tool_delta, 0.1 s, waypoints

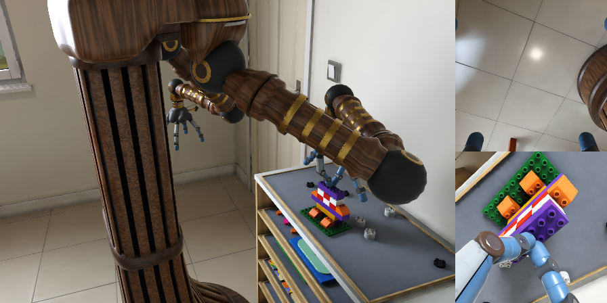R 315 611 1056, 0 100 0, 91 0 42, 0, tips 0 -6 178, 139 0 164, 0 7 178, -140 0 163. L -277 753 1806, 0 100 -1, 99 0 -11, 195, tips 0 110 179, 110 0 179, 0 -110 179, -110 0 179. Base. Camera 767, -2 42 91, 100 4 0

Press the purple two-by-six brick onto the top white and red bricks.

R501498514501500500500t500506496i491500507m500490494r511500507 L501500500 B500501500
